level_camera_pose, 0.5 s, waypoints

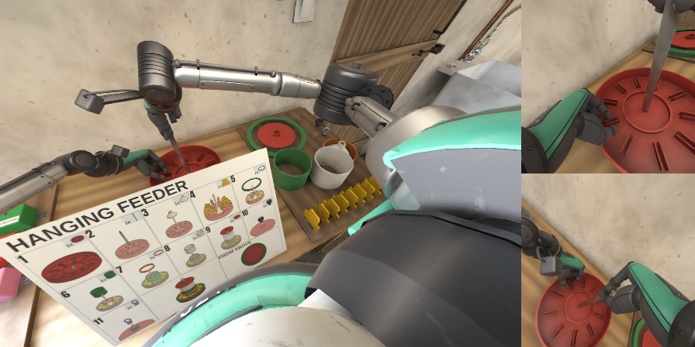R -237 318 363, -3 100 1, -60 -3 80, 0, tips 13 41 124, 22 46 124, 6 64 125, -9 40 59, -21 40 53. L -323 489 364, 42 91 0, 4 -2 -100, 5, tips 15 -32 124, 15 -61 126, 6 -43 74, -10 -40 66, -22 -39 60. Base. Head -31 50. Camera 517, 2 80 60, 100 -3 0
R441580341497600501440497580000t500500500i500500500m500500500r500500500l500500500 L419622341542591500504498400005t500500500i500500500m500500500r500500500l500500500 B500500500 E500500

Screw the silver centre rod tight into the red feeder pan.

R440579341500600503510497599001t505514495i499493497m500492497r499502498l500502498 Lm500499500r501500499
